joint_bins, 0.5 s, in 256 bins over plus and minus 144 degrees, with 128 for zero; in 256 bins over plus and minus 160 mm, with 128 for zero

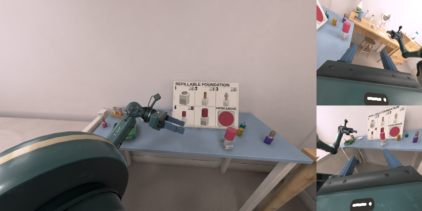R joints -4 46 17 118 -57 67 -56, 395 -231 923, 33 94 -10, 94 -34 -3, 80. L joints 2 37 24 123 -73 76 -23, 400 235 940, 43 -88 -19, -83 -47 30, 70. Torso joints 255. Base. Head 44 28. Camera 94 64 1212, 63 62 -46, 70 -71 0

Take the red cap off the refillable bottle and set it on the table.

143 121 103 127 102 110 140 185 142 131 106 129 100 121 145 162 128 128 128 128 128 128
